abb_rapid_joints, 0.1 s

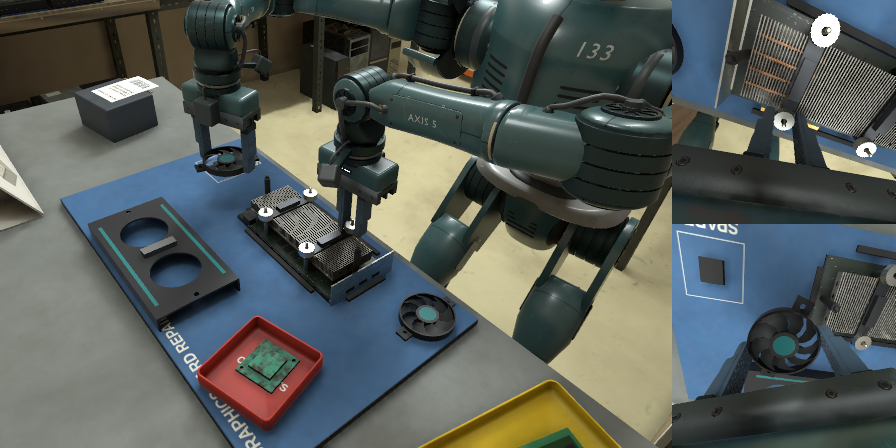R joints 96 64 -91 102 -86 94 -160, 448 -331 105, -1 0 -100, -31 95 1, 76. L joints 97 -4 -98 86 98 -82 -86, 378 -109 64, 0 1 -100, 7 -100 -1, 22. Torso joints 300. Base. Camera 833 283 544, -57 -53 -63, -71 70 5
T_ROB_R: MoveAbsJ [96.4,64.4,-91.1,102.2,-85.9,94.1,-160.4], vmax, fine, tool0;
T_ROB_R: g_MoveTo 75.7;
T_ROB_L: MoveAbsJ [97.4,-4.2,-98.1,86.3,97.9,-82.4,-86.3], vmax, fine, tool0;
T_ROB_L: g_MoveTo 21.8;
Set_torso [299.6];
Set_base [0.0,0.0,0.0];

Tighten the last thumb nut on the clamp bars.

T_ROB_R: MoveAbsJ [96.4,64.4,-91.0,102.2,-85.9,94.1,-160.4], vmax, fine, tool0;
T_ROB_R: g_MoveTo 66.0;
T_ROB_L: MoveAbsJ [96.5,-3.9,-97.2,86.5,97.1,-82.9,-117.8], vmax, fine, tool0;
T_ROB_L: g_MoveTo 0.0;
